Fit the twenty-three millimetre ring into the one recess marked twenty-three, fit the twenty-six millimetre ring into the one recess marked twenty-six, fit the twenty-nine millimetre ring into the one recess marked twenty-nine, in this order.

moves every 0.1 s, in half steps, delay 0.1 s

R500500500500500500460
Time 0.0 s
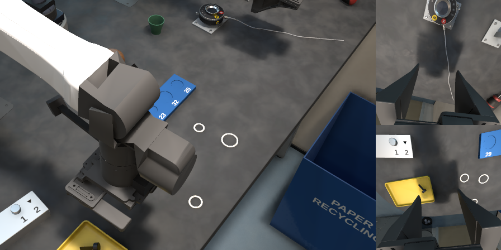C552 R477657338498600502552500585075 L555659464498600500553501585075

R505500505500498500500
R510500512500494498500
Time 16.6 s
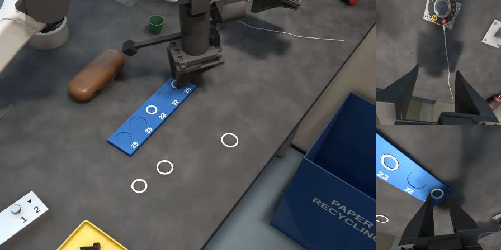C552 R509679420514599509465497594029 L555659464498600500553501585075

R497500507500500502507
hold
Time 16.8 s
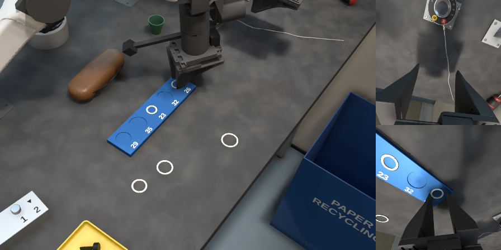C552 R509679420514599509465497594031 L555659464498600500553501585075

hold
R499502504502500500500
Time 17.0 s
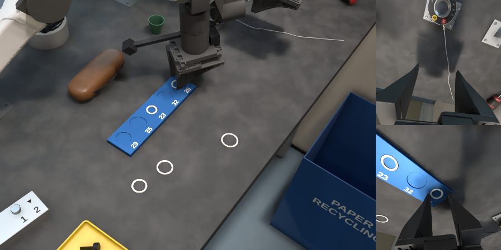C552 R509679420514599508465497594036 L555659464498600500553501585075

hold
R499502504
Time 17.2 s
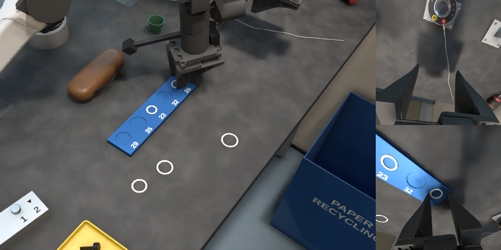C552 R509679420514599509465497594036 L555659464498600500553501585075

hold
hold
R497490494500502500505
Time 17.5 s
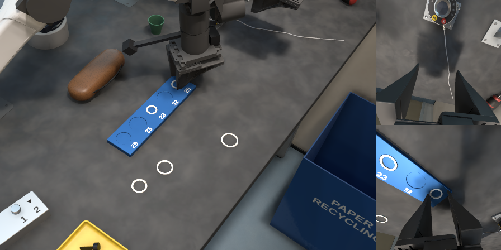C552 R509679420514599509465497594037 L555659464498600500553501585075

R495480483500506500500
R490476459500512500500
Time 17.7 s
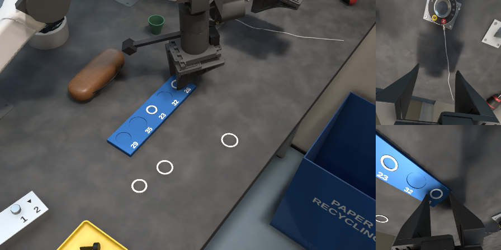C552 R509678419514599508466497594041 L555659464498600500553501585075

R488476429500518500500
R485478401500526500500
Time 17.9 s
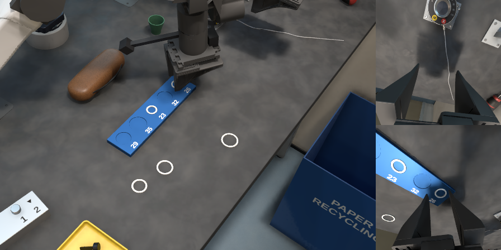C552 R507676413514599507472497596041 L555659464498600500553501585075

R482482387498530498500
R479488382498532498500
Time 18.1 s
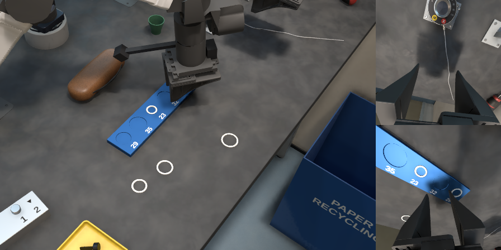C552 R505674398515599504484498599041 L555659464498600500553501585075

R478492384498532500500
R476498384498532500500
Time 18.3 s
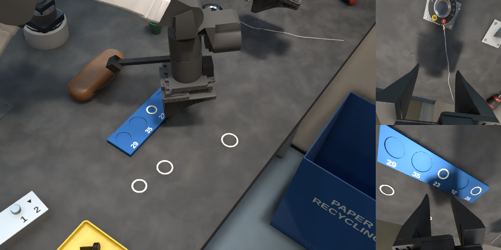C552 R503673390515599503493498600041 L555659464498600500553501585075

R476502386498532500500
R475504389498530498500
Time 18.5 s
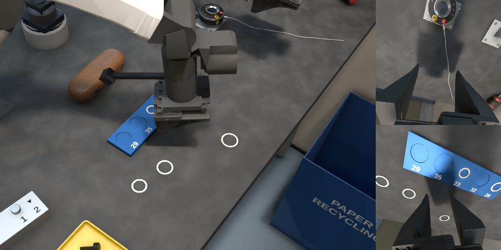C552 R501674378515599500503499600041 L555659464498600500553501585075

R475506393498528498500
R478510406498524500500
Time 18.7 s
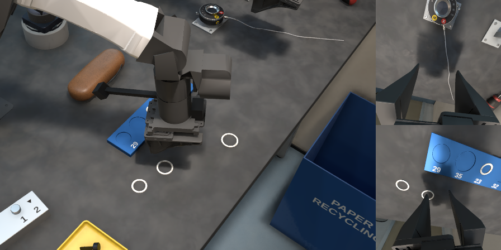C552 R498675368515599498513500599041 L555659464498600500553501585075

R483514424500520500500
R487514441500514500500
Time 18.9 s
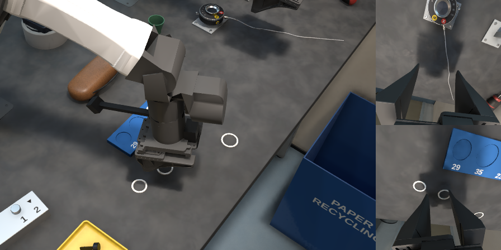C552 R497676360515599497521500598041 L555659464498600500553501585075

R488514460500510500500
R491512475
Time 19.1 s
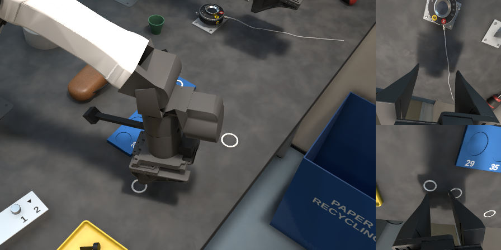C552 R495677355515599496524500597041 L555659464498600500553501585075

R493512487
R495510495500502500500
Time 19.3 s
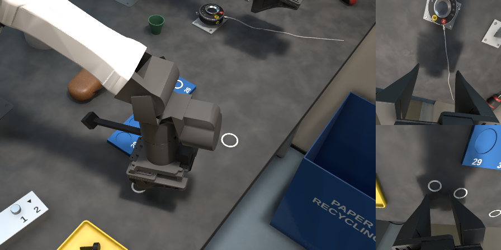C552 R495678354515599496525500597041 L555659464498600500553501585075

hold
hold
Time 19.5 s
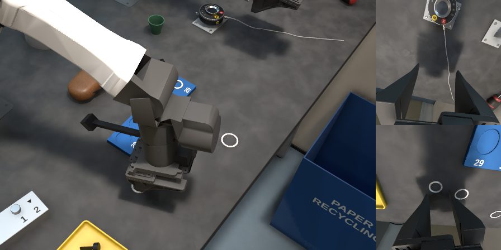C552 R495679354515599496525500597041 L555659464498600500553501585075

R500500498500500500500
hold
R500500498
hold
R497506496
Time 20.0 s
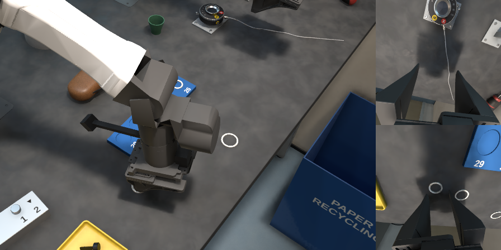C552 R495679354515599496525500597041 L555659464498600500553501585075

R493510493
R493514493
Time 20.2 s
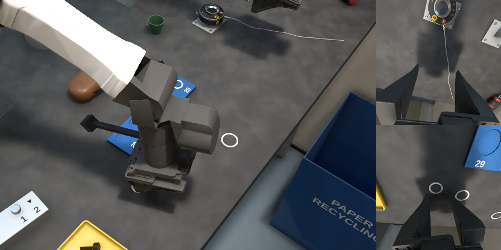C552 R494680353515599496525500597041 L555659464498600500553501585075

R495514495498500502500
R499512496
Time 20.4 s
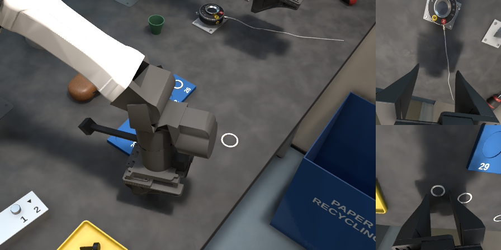C552 R493681353515599495525501597041 L555659464498600500553501585075

R497514496500502500500
R498514500
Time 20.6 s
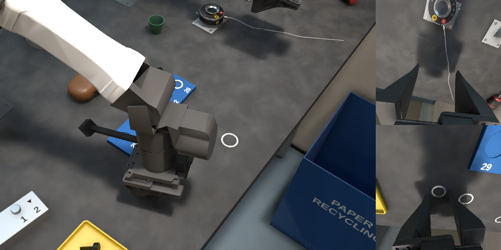C552 R493682353515599495526501597041 L555659464498600500553501585075

R496514501
hold
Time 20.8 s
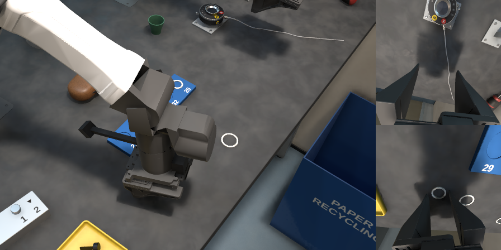C552 R493682353515599495526501597041 L555659464498600500553501585075

hold
R498508500500500500485
hold
